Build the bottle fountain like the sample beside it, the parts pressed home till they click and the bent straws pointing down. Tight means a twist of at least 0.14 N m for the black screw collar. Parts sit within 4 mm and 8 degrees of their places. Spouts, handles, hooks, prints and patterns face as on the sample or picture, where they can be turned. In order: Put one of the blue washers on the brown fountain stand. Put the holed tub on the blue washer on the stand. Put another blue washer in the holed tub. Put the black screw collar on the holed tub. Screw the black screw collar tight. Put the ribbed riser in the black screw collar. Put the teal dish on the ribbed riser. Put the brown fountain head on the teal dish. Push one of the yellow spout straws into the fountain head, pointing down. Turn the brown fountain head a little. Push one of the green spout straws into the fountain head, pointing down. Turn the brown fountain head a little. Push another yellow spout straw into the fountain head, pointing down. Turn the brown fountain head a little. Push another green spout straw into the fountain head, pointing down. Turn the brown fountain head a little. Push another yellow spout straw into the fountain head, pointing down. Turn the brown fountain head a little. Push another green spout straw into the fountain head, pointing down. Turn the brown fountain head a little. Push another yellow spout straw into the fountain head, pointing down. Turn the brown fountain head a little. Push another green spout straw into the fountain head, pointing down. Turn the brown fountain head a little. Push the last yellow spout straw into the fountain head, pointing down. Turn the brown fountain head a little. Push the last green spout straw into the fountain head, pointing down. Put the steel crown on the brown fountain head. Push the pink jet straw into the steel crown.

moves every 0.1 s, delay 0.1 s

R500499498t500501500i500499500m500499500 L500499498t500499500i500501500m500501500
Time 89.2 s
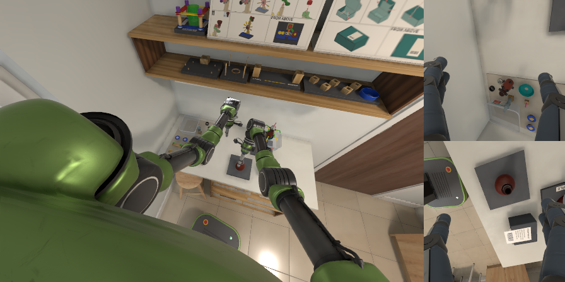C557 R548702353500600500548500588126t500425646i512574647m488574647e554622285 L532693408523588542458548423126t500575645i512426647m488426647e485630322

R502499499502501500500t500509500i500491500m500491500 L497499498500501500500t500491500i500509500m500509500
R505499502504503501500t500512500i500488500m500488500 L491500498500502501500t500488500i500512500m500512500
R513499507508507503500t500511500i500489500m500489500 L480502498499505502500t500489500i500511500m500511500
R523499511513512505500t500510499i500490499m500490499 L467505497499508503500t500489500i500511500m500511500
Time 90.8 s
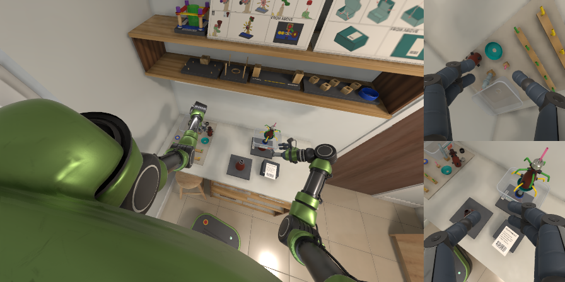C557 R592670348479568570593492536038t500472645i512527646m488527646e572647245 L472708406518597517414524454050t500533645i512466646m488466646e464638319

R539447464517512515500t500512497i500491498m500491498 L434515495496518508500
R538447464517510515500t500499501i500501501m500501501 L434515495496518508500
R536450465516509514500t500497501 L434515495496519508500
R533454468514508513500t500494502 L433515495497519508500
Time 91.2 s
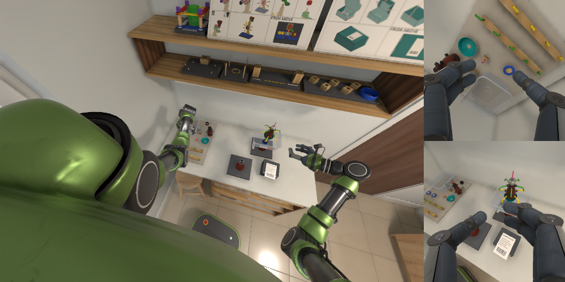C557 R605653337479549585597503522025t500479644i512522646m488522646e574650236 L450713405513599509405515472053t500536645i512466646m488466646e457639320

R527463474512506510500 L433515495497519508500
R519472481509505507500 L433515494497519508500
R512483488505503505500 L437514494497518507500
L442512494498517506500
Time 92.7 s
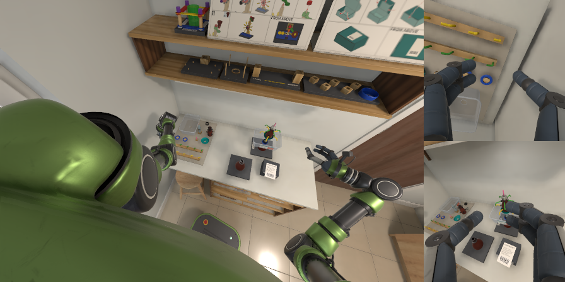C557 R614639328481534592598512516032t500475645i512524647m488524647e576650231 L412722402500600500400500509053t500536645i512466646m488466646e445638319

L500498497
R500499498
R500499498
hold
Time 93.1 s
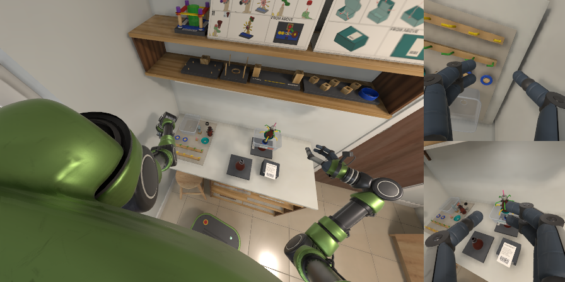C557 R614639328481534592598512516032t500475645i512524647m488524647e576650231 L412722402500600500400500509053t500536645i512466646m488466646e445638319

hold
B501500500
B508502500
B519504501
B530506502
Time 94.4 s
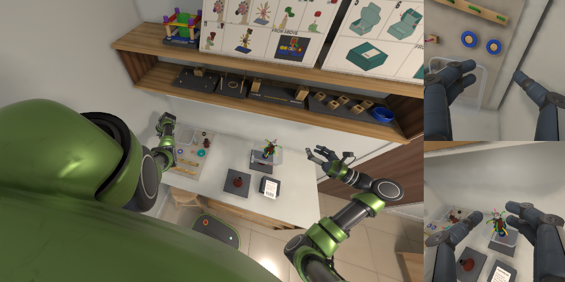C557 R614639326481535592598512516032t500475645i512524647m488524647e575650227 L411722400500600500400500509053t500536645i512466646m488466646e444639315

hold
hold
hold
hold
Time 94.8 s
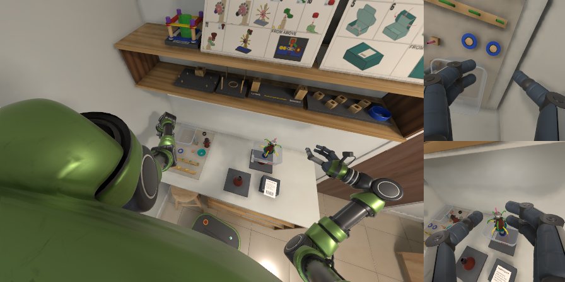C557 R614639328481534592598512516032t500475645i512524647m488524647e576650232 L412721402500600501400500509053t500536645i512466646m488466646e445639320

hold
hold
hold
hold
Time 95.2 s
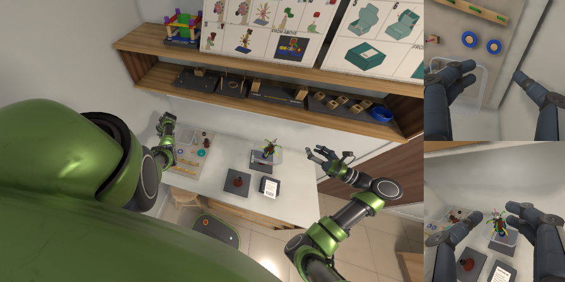C557 R614639328481534592598512516032t500475645i512524647m488524647e576650230 L412722401500600500400500509053t500536645i512466646m488466646e444638318

hold
hold
hold
L500502499500503500500
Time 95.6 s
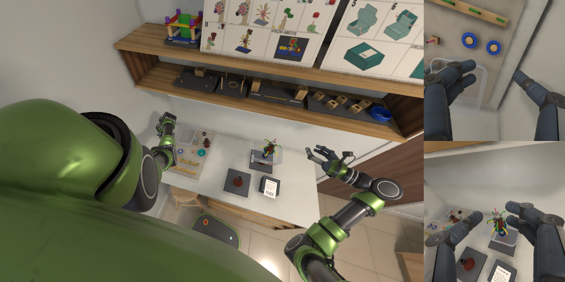C557 R614639328481534592598512516032t500475645i512524647m488524647e576650231 L412722402500600500400500509053t500536645i512466646m488466646e445638319

L500504498500506500500
L500508498500511500500
L500511498500514500500
L500512499500514500500
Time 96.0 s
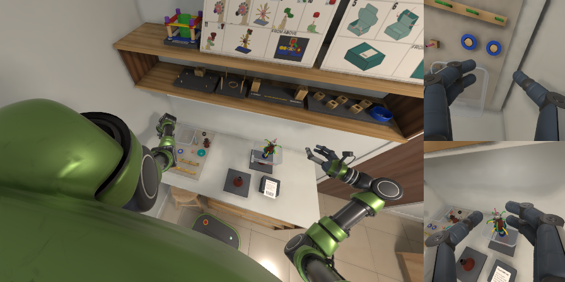C557 R614639328481534592598512516032t500475645i512524647m488524647e576650231 L412724401500600500401500517053t500536645i512466646m488466646e445639318

L500511499500511500500
L501507499500507500500
hold
hold
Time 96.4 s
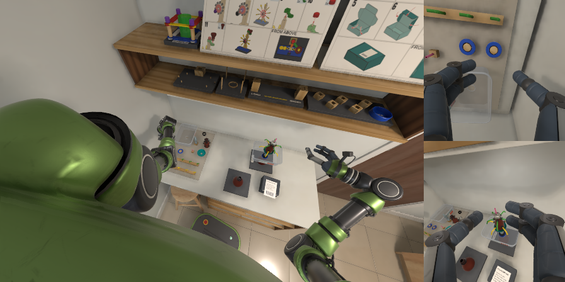C557 R614639328481534592598512516032t500475645i512524647m488524647e576650231 L412727402500600500404500528053t500536645i512466646m488466646e445639317

hold
hold
R500501498 L500501499
R500507498e501507501 L500506499e500506502
R500515498e501516501 L500514499e500515502
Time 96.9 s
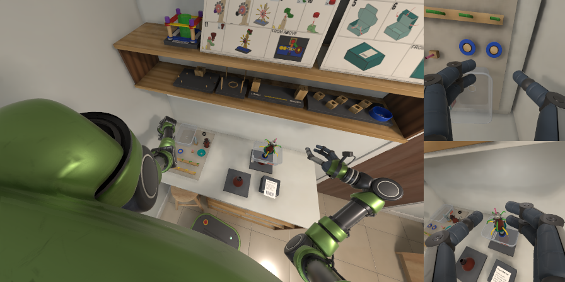C557 R614639328481534592598512516032t500475645i512524647m488524647e576650231 L412728402500600500404500529053t500536645i512466646m488466646e445639317

R500524499e501524501 L500524499e500523502
R500531499e500528500 L500531499e499525504
R500534499e499529500 L500533499e499525505
R500532498e500528500 L500530499e499526503
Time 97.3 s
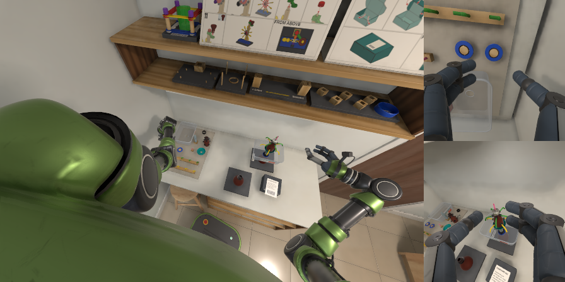C557 R614640328481534592598512516032t500475645i512524647m488524647e576649231 L412728402500600500404500529053t500536645i512466646m488466646e444638318

R500529498e500528500 L500528499e500526502
R500527498e501527501 L500527498e500527501
R500527498e501527501 L500527498e500527502
R500526499e501527501 L500526498e500527501
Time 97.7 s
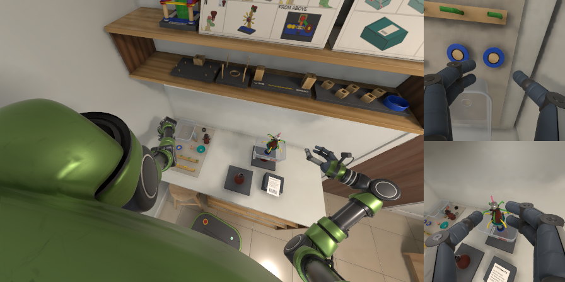C557 R614641328481534592598512516032t500475645i512524647m488524647e576649231 L412729402500600500404500529053t500536645i512466646m488466646e444638318

R500523499e502527502 L500523499e500528500
R500517499e503523502 L500516499e501526498
hold
hold
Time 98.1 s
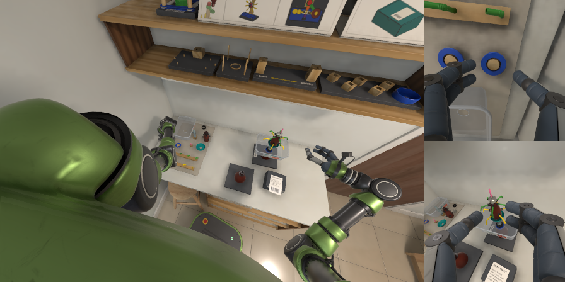C557 R614640328481534592598512516032t500475645i512524647m488524647e576650231 L412728401500600500404500529053t500536645i512466646m488466646e444638318

hold
hold
L500504498
L500508499
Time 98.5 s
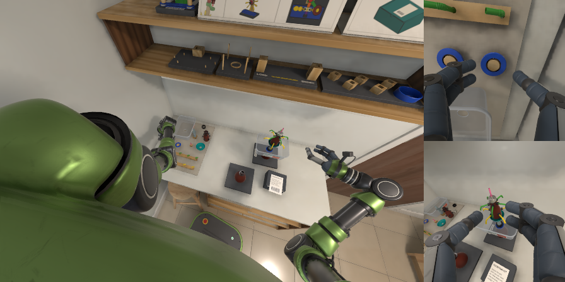C557 R614639328481534592598512516032t500475645i512524647m488524647e576650231 L412727402500600500404500529053t500536645i512466646m488466646e445639317

L500515498
L500519499
L500518498
L500513499
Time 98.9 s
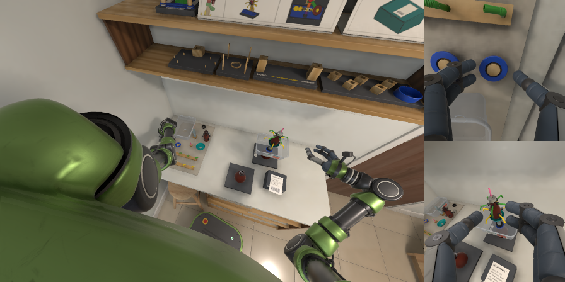C557 R614639328481534592598512516032t500475645i512524647m488524647e576650231 L412732401500600500404500529053t500536645i512466646m488466646e444638320

L500507499
hold
hold
L500499498500501500500t500496500i500504500m500504500
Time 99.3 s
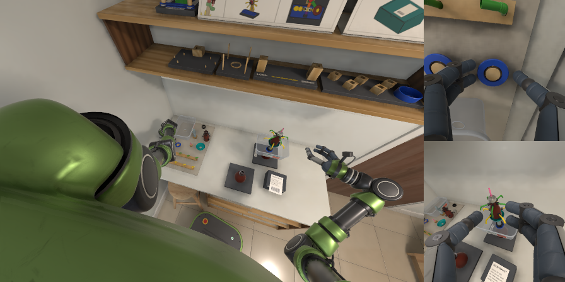C557 R614639328481534592598512516032t500475645i512524647m488524647e576650231 L412735402500600500404500529053t500536645i512466646m488466646e443635323

Lt500495500i500505500m500505500
hold
Lt500495500i500505500m500505500
Lt500495500i500505500m500505500
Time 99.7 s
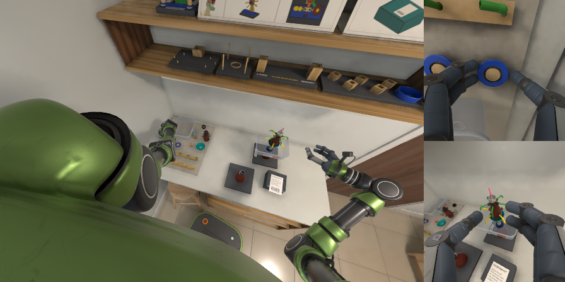C557 R614639328481534592598512516032t500475645i512524647m488524647e576650231 L412735401500600500405500530045t500532645i512470647m488470647e443635323

Li500505500m500505500
Lt500499500i500501500m500501500
Lt500495499i500503499m500503499
Lt500490497i500507498m500507498
Lt500487497i500509498m500509498
Li500509498
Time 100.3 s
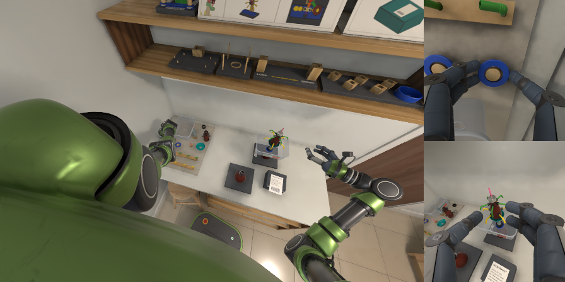C557 R614639328481534592598512516032t500475645i512524647m488524647e576650231 L412735401500600500405500530039t500529645i512472647m488472647e443635323

Li500510498m500510498
Lt500489497
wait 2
L500496499
L501492498
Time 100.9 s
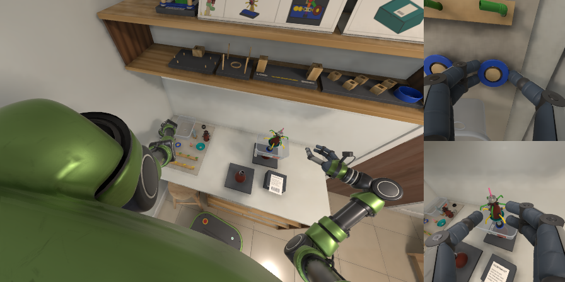C557 R614639328481534592598512516032t500475645i512524647m488524647e576650231 L412735401500600500405500530038t500528645i512473647m488473647e443635323

L505483496499501501500
L512475494497502502500
L525470489494503504500
L538468484491505505500
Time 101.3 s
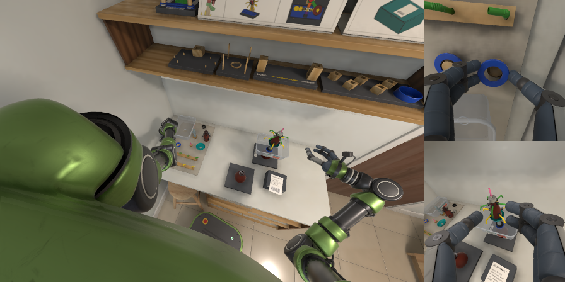C557 R614639328481534592598512516032t500475645i512524647m488524647e576650231 L414730400499600498405499531038t500528645i512473647m488473647e445638319

L550472478490506506500
L558477474491506505500
L563483470492506504500
L565486468493506503500
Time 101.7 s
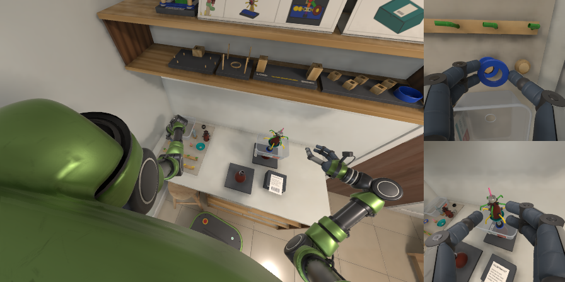C557 R614639328481534592598512516032t500475645i512524647m488524647e576650231 L430721394492599488407497537038t500528645i512473647m488473647e452644311

L566489466494506502500
L565491465495506502500
L564492464497505501500
L564491464498505500500
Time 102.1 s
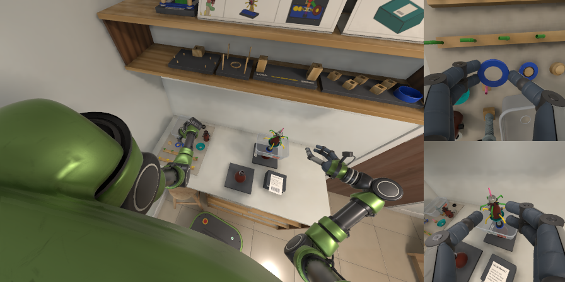C557 R614639328481534592598512516032t500475645i512524647m488524647e576650231 L451718383488598483410496544038t500528645i512473647m488473647e459648302

L564491464498505500500
L563490463499506499500
L563490463500507498500
L563489464500507498500
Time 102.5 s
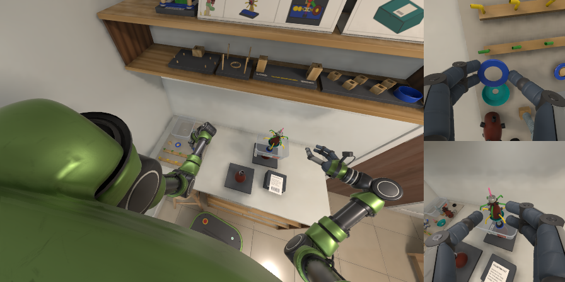C557 R614640328481534592598512516032t500475645i512524647m488524647e576650231 L472715372486598483413496549038t500528645i512473647m488473647e464651293

L563488464501507497500
L564487465501507496500
L563487465502508495500
L563487466502509495500
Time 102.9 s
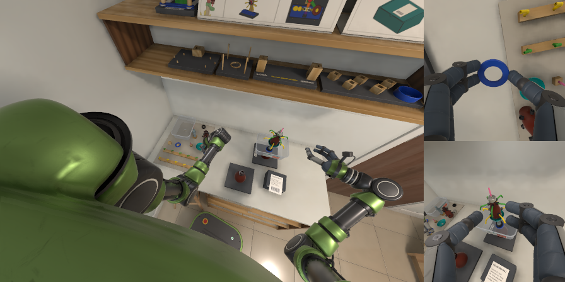C557 R614640328481534592598512516032t500475645i512524647m488524647e576650231 L493711360488598485417498556038t500528645i512473647m488473647e467652286

L563487465502510495500
L563487465502510494500
L563489464502510493500
L562490463502510493500
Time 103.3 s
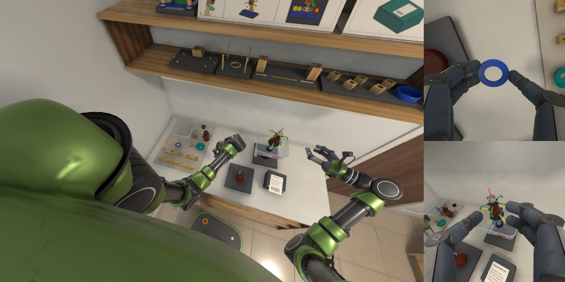C557 R614640328481534592598512516032t500475645i512524647m488524647e576650231 L513707349491599489424500565038t500528645i512473647m488473647e470652283

L562493462503511493500
L560497462503512494500
L554503464503511495500
L546508468504510497500
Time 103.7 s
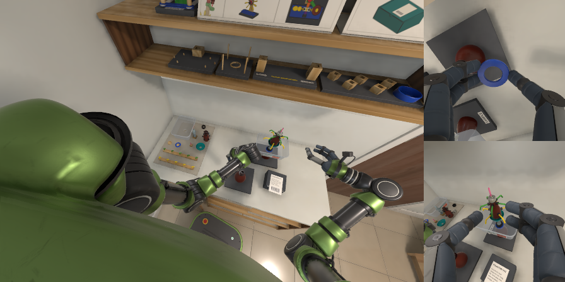C557 R614640328481534592598512516032t500475645i512524647m488524647e576650231 L534705337497600494433503574038t500528645i512473647m488473647e474652280

L534510476504508498500
L522509484
L511506491501503499500
hold
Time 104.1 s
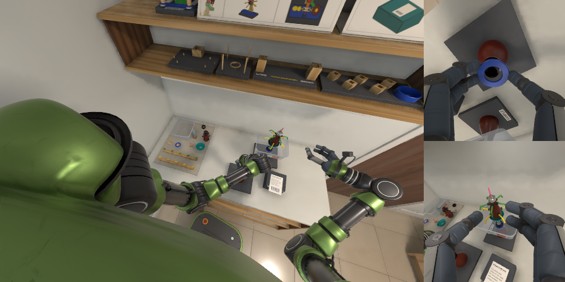C557 R614640328481534592598512516032t500475645i512524647m488524647e575650232 L545708330498600498439501579038t500528645i512473647m488473647e479651279

hold
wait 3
L498500500
L498500501
L497500501
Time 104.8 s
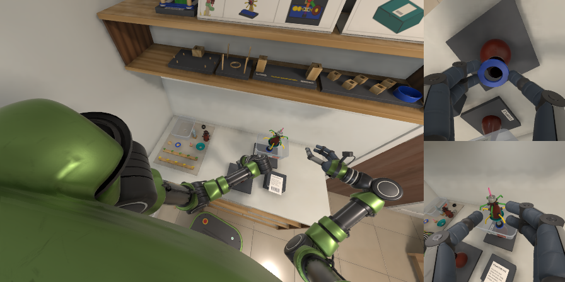C557 R614640328481534592598512516032t500475645i512524647m488524647e576650232 L546709330499600498440501580038t500528645i512473647m488473647e479651279

hold
hold
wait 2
L499502500
L499504501
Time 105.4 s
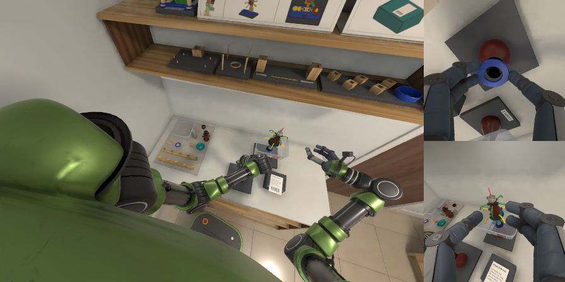C557 R614640328481534592598512516032t500475645i512524647m488524647e576650232 L545709330499600498440501580038t500528645i512473647m488473647e479651279

L499506502
L499505501
L499505500
L499504500
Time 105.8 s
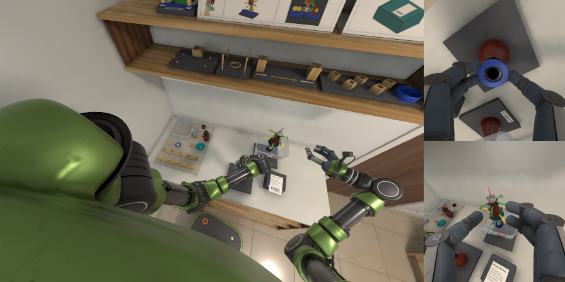C557 R614640328481534592598512516032t500475645i512524647m488524647e576650232 L545711330499600498440501580038t500528645i512473647m488473647e479651279

hold
hold
hold
hold
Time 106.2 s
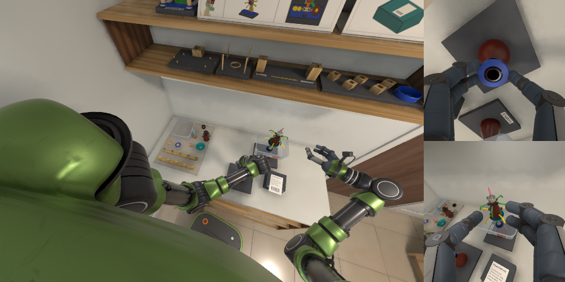C557 R614640328481534592598512516032t500475645i512524647m488524647e576650232 L545712330499600498440501580038t500528645i512473647m488473647e479651279

L499502499
L499505499
L499509499
L499511500
L499511500
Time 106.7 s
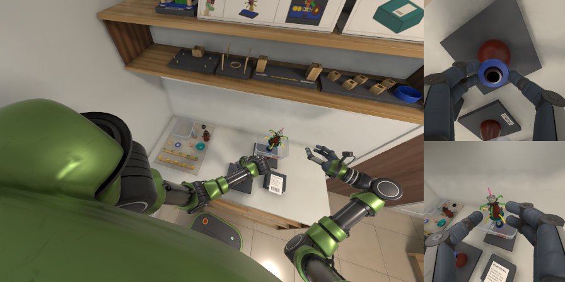C557 R614640328481534592598512516032t500475645i512524647m488524647e576650232 L545714330499600498440501580038t500528645i512473647m488473647e479651279

L499509500
hold
Lt500492498i500508498m500508498
Lt500497499i500503499m500503499
